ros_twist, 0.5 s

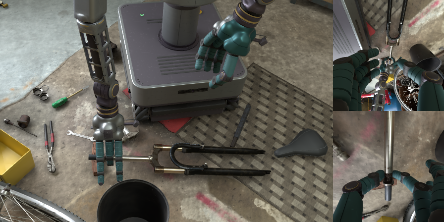R 508 -395 76, 25 -3 -97, 96 -9 26, 17, tips 0 -25 231, 37 124 232, 0 21 234, -37 139 226. L 500 -14 514, 0 -29 -96, 100 -6 2, 59, tips 0 45 232, 37 -41 234, 0 -42 235, -37 -41 234. Camera 1372 -420 1402, -62 18 -76, 20 98 7

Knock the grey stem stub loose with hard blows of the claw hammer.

right_twist: {linear: {x: -0.004, y: -0.019, z: -0.020}, angular: {x: 0.00, y: 0.00, z: 0.00}}
right_gripper: {position: 0.002}
right_thumb: {thumb_x: 0.000, thumb_y: 0.000, thumb_z: 0.000}
right_index: {index_x: 0.000, index_y: 0.000, index_z: 0.000}
right_middle: {middle_x: 0.000, middle_y: 0.000, middle_z: 0.000}
right_ring: {ring_x: 0.000, ring_y: 0.000, ring_z: 0.000}
left_twist: {linear: {x: 0.000, y: 0.000, z: 0.000}, angular: {x: 0.00, y: 0.00, z: 0.00}}
left_gripper: {position: 0.059}
left_thumb: {thumb_x: 0.000, thumb_y: 0.000, thumb_z: 0.000}
left_index: {index_x: 0.000, index_y: 0.000, index_z: 0.000}
left_middle: {middle_x: 0.000, middle_y: 0.000, middle_z: 0.000}
left_ring: {ring_x: 0.000, ring_y: 0.000, ring_z: 0.000}
